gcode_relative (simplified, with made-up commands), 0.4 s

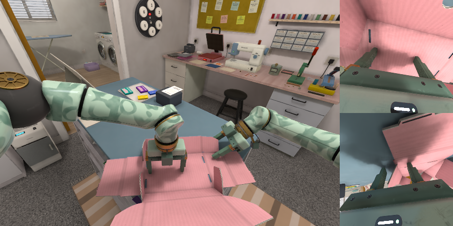R 569 -155 868, -6 72 -69, -100 -9 0, 56. L 480 29 865, 0 0 -100, 8 -100 0, 100. Base. Head 0 35. Camera 175 24 1309, 82 -1 -57, 0 -100 2

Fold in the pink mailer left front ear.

T1 G91 G1 X-35.6 Y4.2 Z19.9 A-12.3 B-0.7 C0.3 S49.2
T2 G91 G1 X0.0 Y0.0 Z0.0 A0.0 B0.0 C0.0 S100.1
